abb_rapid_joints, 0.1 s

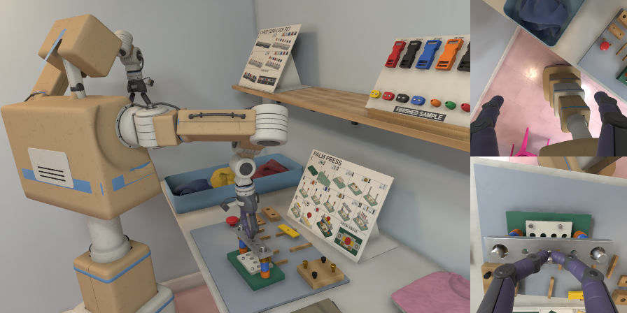R joints 92 73 -121 129 -65 -19 84, 240 -398 901, 3 0 -100, 54 84 2, 1, tips 0 -7 145, 0 10 145. L joints 139 12 -112 87 -84 48 -111, 377 159 1237, 0 0 -100, 0 -100 0, 126, tips 0 75 146, 0 -74 147. Torso joints 589. Base. Camera -624 -977 1497, 78 55 -30, 54 -83 -10
T_ROB_R: MoveAbsJ [91.9,73.0,-120.6,128.6,-64.8,-18.9,84.0], vmax, fine, tool0;
T_ROB_R: g_MoveTo 0.6;
T_ROB_R: Set_thumb [0.0,-6.8,144.6];
T_ROB_R: Set_index [0.0,10.4,144.9];
T_ROB_L: MoveAbsJ [139.2,11.6,-111.9,87.4,-83.9,47.8,-111.2], vmax, fine, tool0;
T_ROB_L: g_MoveTo 126.1;
T_ROB_L: Set_thumb [0.0,74.6,146.0];
T_ROB_L: Set_index [0.0,-74.0,146.6];
Set_torso [588.6];
Set_base [0.0,0.0,0.0];

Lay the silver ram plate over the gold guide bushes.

T_ROB_R: MoveAbsJ [91.3,72.8,-120.7,128.2,-64.2,-19.3,83.7], vmax, fine, tool0;
T_ROB_R: g_MoveTo 0.0;
T_ROB_R: Set_thumb [0.0,8.3,136.3];
T_ROB_R: Set_index [0.0,-13.3,132.1];
Set_base [0.0,-0.1,0.0];
